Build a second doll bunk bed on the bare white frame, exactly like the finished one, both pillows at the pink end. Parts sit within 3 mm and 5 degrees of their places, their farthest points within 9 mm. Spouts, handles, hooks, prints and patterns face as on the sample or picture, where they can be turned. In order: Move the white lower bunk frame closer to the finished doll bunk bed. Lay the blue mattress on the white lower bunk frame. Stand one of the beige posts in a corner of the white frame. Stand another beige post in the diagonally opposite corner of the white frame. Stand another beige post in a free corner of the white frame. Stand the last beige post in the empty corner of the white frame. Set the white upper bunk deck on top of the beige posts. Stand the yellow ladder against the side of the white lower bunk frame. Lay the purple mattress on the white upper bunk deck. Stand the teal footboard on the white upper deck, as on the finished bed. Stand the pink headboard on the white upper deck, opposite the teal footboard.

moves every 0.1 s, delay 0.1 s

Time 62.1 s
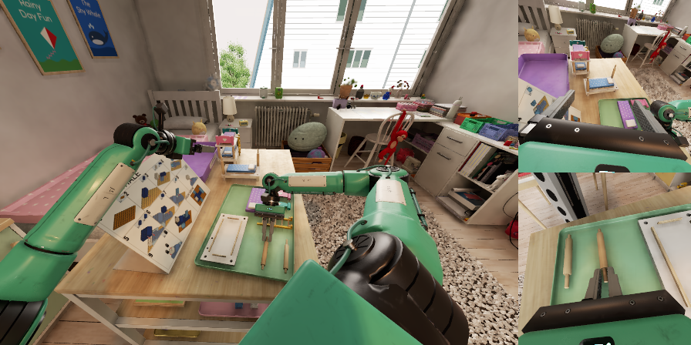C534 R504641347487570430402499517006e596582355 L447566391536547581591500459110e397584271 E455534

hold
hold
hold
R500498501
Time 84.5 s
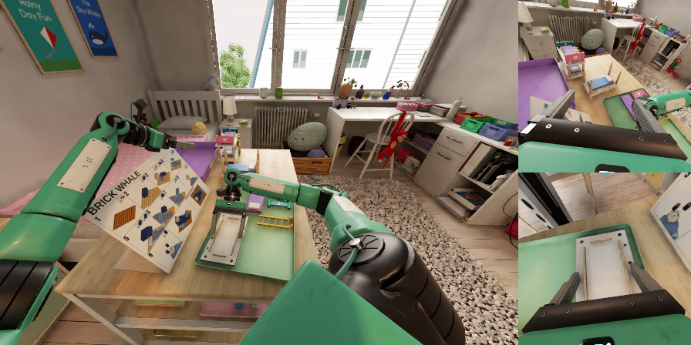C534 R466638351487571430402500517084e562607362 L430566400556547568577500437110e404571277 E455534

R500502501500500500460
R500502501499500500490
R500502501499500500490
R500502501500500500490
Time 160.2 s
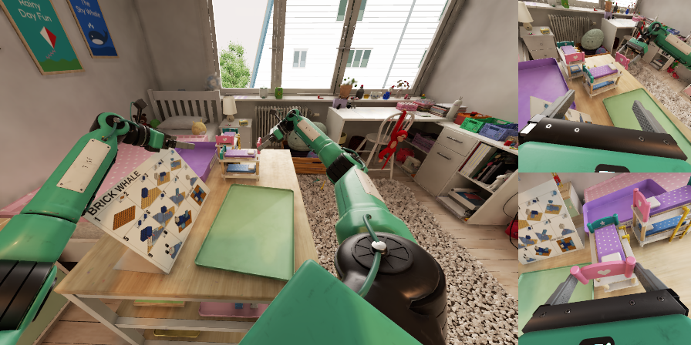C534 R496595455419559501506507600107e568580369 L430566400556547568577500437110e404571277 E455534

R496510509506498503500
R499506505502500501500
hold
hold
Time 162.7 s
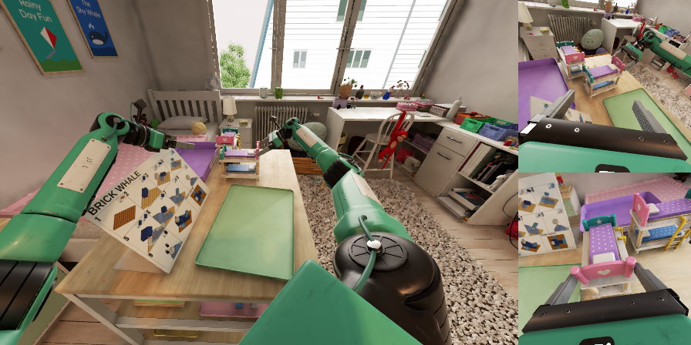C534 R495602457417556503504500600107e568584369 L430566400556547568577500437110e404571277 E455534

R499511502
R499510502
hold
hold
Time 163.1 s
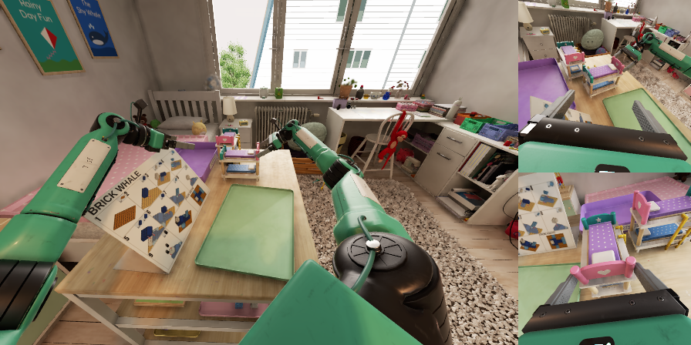C534 R495603457417555504504500600107e568584369 L430566401556547568577500437110e404571278 E455534

R500507503
R500504503500500498510
hold
hold
R500501502
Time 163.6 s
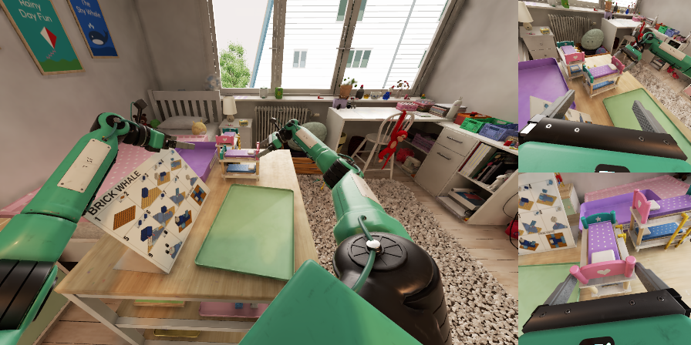C534 R495603457418557503504500600110e568584368 L430566400556547568577500437110e404571277 E455534

hold
hold
hold
hold
hold
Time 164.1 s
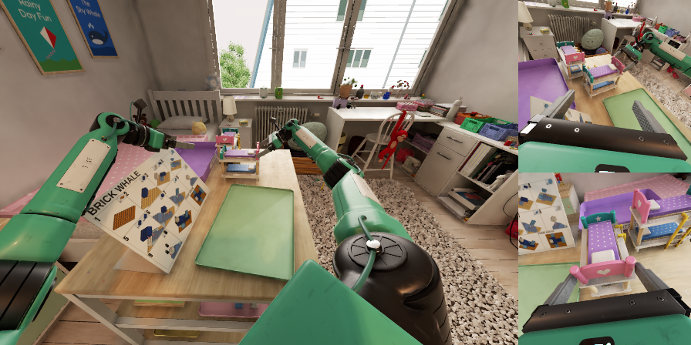C534 R495603457418557504504500600110e568584368 L430566400556547568577500437110e404571277 E455534

R503500502
R506498502
R511495501
R514491499
R514485495
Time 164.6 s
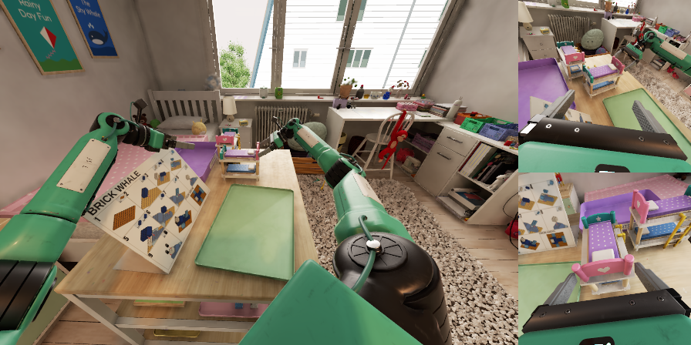C534 R499600456418557504504500600110e571582367 L430566400556547568577500437110e404571277 E455534

R513480490
R511475482
R508471476
R505472475e535482485
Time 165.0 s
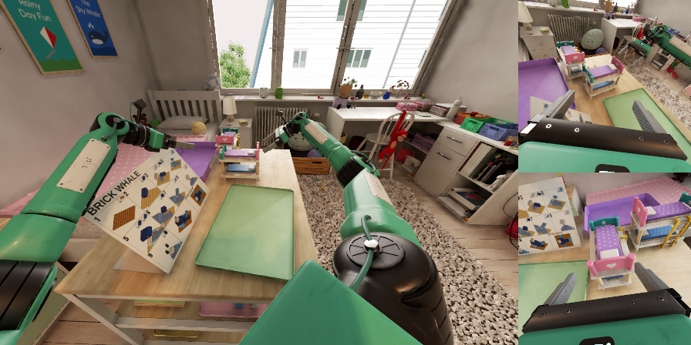C534 R504590450418557504505500600110e583578363 L430566400556547568577500437110e404571277 E455534

R504474477
R503482484
R502490491
R500497497
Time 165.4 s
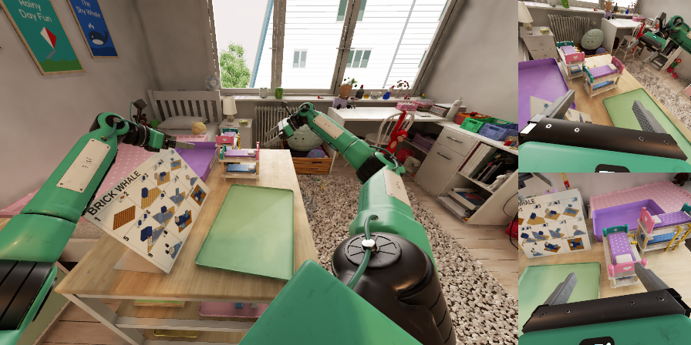C534 R505580440418557504505500600110e591573359 L430566400556547568577500437110e404571277 E455534

R500500500
hold
hold
hold
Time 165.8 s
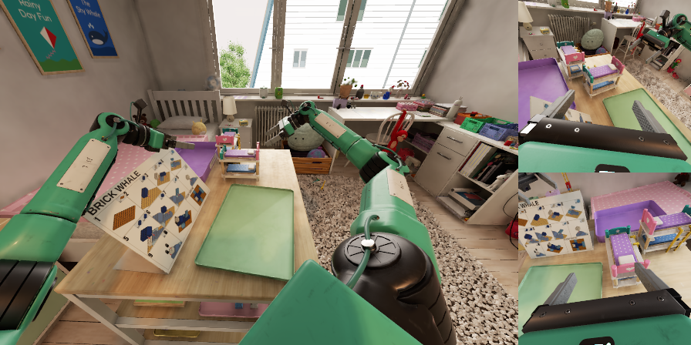C534 R505579439418557503504500600110e592573359 L430566400556547568577500437110e404571277 E455534

hold
hold
hold
hold
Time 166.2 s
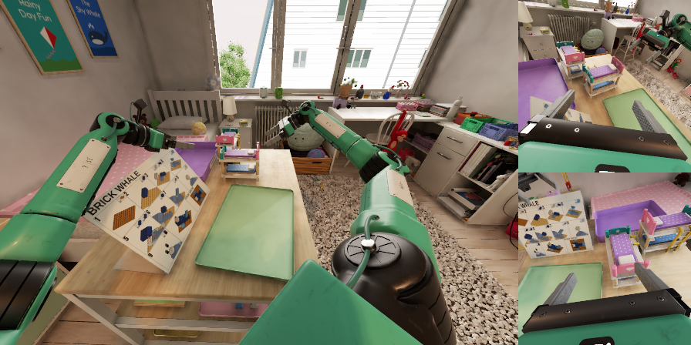C534 R505579439418557503504500600110e592573359 L430566400556547568577500437110e404571277 E455534

hold
hold
hold
hold
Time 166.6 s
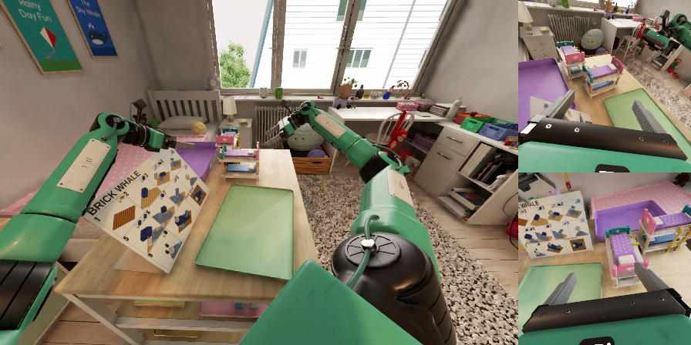C534 R505579439418557503504500600110e592573359 L430566400556547568577500437110e404571277 E455534

done
